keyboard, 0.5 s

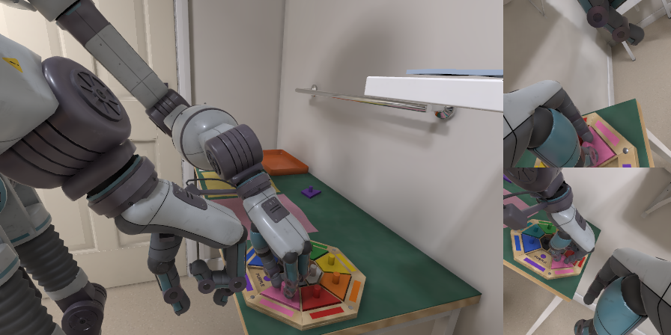R -55 267 287, -1 100 1, 96 1 27, 14, tips 22 33 153, 23 82 155, 9 54 93. L 68 351 410, 16 98 9, -66 4 75, 2, tips 22 -41 153, 24 -71 156, 9 -56 78. Base. Camera 1128, 1 31 95, 100 -3 0

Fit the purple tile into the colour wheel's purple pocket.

R> x1 L> z14 thumb 0 10 0 index -2 -13 -1 middle 0 4 9
